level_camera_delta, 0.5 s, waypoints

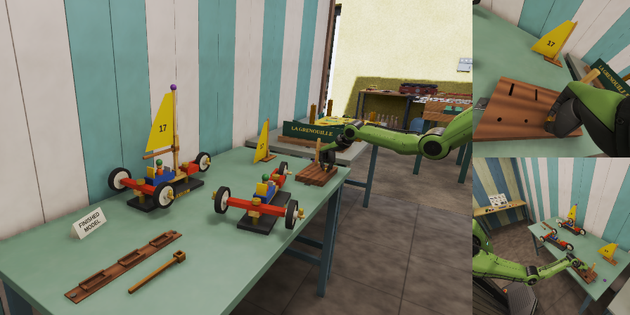R 408 451 1282, 0 100 0, -51 0 86, 1, tips 15 35 124, 16 58 125, 6 44 68, -10 40 60. Base. Camera 493, 1 31 95, 100 -3 0

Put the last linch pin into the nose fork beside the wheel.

R500486500500501500499t501507498i501493498m500500497r500501496 B500500500
